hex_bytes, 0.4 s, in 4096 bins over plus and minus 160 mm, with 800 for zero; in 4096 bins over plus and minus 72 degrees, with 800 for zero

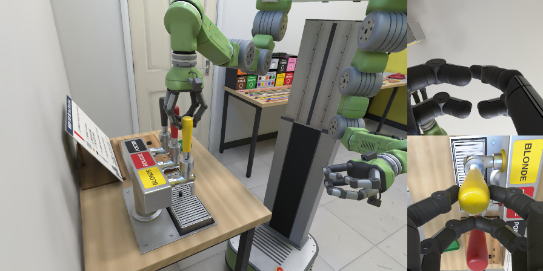R -42 248 577, 0 100 1, -90 1 -44, 24, tips 19 -20 146, 18 19 145, -18 5 141, -18 -5 141. L 297 320 394, -91 16 -39, 32 -35 -88, 0, tips 0 0 147, 18 -11 108, -18 -11 108, -18 11 108. Base. Camera 605, 2 45 89, 100 -4 0

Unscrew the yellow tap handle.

84B8A17FE7FE8042BFED48027F081480081180D8008108118007F480C800800800800800800FFF800800800800800800800800800800800800800800800
